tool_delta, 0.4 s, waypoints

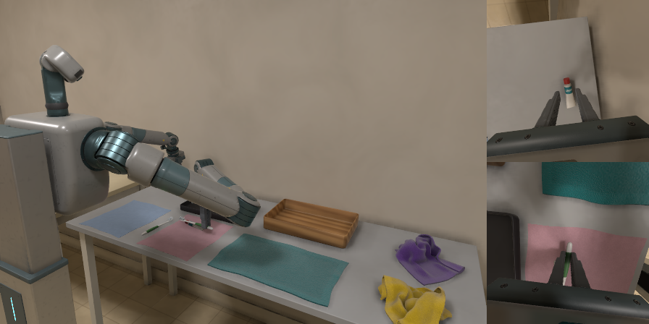R -157 689 1378, 0 100 0, -53 0 -85, 14. L -369 675 1905, 10 98 18, 52 -20 83, 39. Base. Camera 1532, 0 28 96, 100 -1 0

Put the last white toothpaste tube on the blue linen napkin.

R498499520500500500497 L502503530499501500497 B500500500
